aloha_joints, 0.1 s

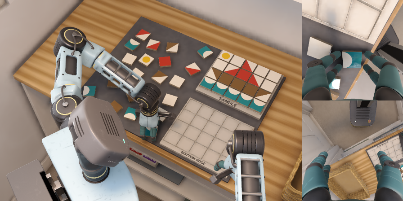R joints -29 134 56 115 -48 89 146, 372 -175 335, 0 0 -100, 0 100 0, 112, tips 19 -66 131, 19 66 131, -19 66 131, -19 -66 131. L joints 93 72 -119 132 -107 70 -67, 333 249 29, 0 0 -100, -65 -76 0, 53, tips 19 35 131, 19 -35 131, -19 -35 131, -19 35 131. Torso joints 698. Base. Camera -41 -523 1509, 25 50 -83, 87 -50 -4
[1.622, 1.251, -2.076, 2.301, -1.873, 1.226, -1.176, 0.48, 0.019, 0.035, 0.131, 0.019, -0.035, 0.131, -0.019, -0.035, 0.131, -0.019, 0.035, 0.131, -0.498, 2.343, 0.983, 2.007, -0.841, 1.546, 2.548, 1.00, 0.019, -0.066, 0.131, 0.019, 0.066, 0.131, -0.019, 0.066, 0.131, -0.019, -0.066, 0.131, 0.698, 0.000, 0.000, 0.000]

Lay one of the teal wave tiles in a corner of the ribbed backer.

[1.616, 1.248, -2.079, 2.297, -1.879, 1.221, -1.173, 0.48, 0.019, 0.035, 0.131, 0.019, -0.035, 0.131, -0.019, -0.035, 0.131, -0.019, 0.035, 0.131, -0.498, 2.344, 0.983, 2.006, -0.841, 1.546, 2.548, 1.00, 0.019, -0.066, 0.131, 0.019, 0.066, 0.131, -0.019, 0.066, 0.131, -0.019, -0.066, 0.131, 0.698, 0.000, 0.000, 0.000]
